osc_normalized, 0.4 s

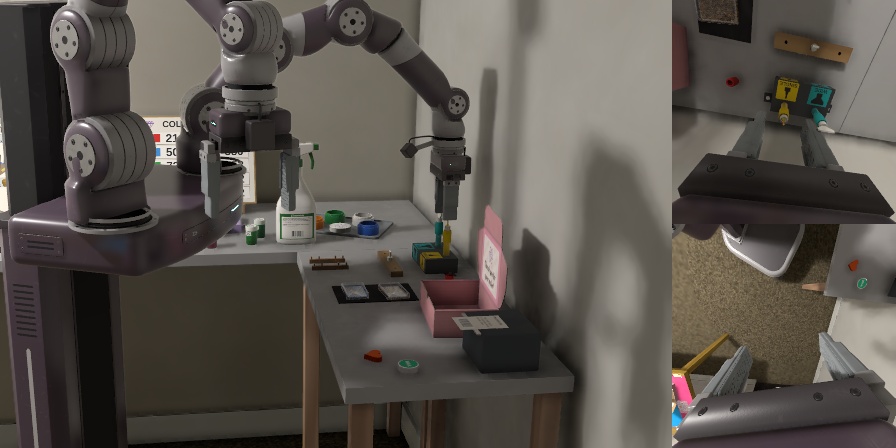R 309 -274 1007, -1 0 -100, 77 64 0, 94. L 474 437 833, 2 -1 -100, -39 92 -1, 50. Base. Camera 692 -1314 1288, -24 93 -27, 97 25 1

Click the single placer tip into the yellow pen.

[-0.002, 0.000, 0.001, 0.000, 0.000, 0.000, -1.00, -0.286, -0.172, 0.253, 0.000, 0.000, 0.000, -0.07, 0.000, 0.000, 0.000]
